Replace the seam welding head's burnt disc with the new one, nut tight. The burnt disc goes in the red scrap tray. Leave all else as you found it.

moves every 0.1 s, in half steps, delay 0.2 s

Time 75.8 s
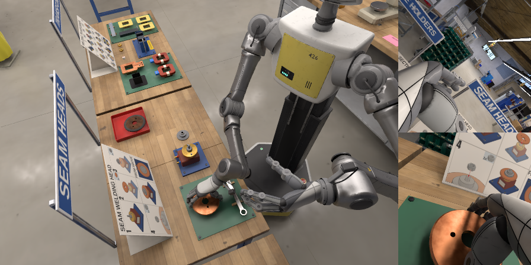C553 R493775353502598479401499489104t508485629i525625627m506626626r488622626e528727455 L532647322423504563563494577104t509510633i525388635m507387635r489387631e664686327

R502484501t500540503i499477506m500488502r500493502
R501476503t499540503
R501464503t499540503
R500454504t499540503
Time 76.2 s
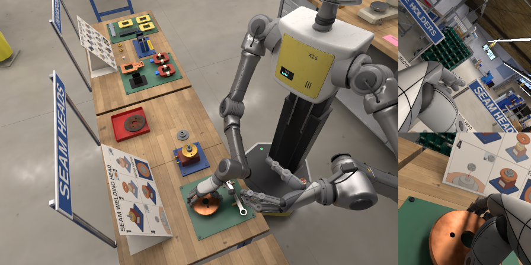C553 R493774353502598480401500489104t508486629i526623628m507625627r488621627e528727455 L531648321423503563563494577104t509510633i525388635m507387635r489387631e664686327

R500436509t499540503
R496424516t499541503i498478506m500488503r501494502e480490498
R491422532t499541503e475496511
R484430556t499541503e473504531
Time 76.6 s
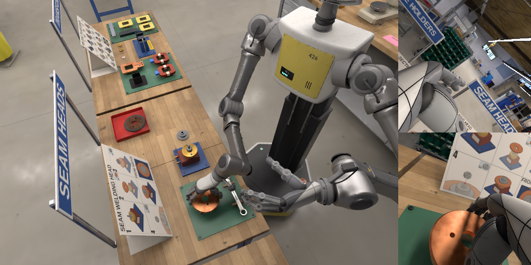C553 R493765354502598479401500489104t508486629i526623628m507625627r488621627e527726456 L532647322423503563563494577104t509510633i525388635m507387635r489387631e665686327

R478440575t499541503r501493502e471510548
R474450586t499540502e445502563
R474458591t499540502e434496571
R471460592t499540502e447498569
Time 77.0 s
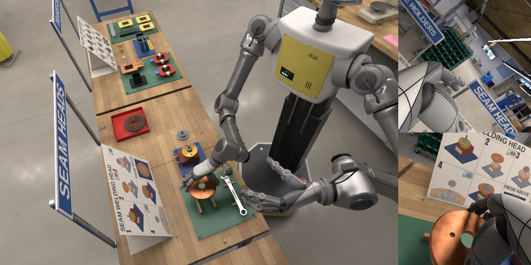C553 R489751368502598479401500489104t508486630i525624627m507626627r489622627e518728467 L532647322423503564563494577104t509510633i525388635m507387635r489387631e664686327

R472462590t499540502e467502566
R474466591t499539502e476504567
R475470589t499539502e480504567
R474478586t499539502r501492502e485504567
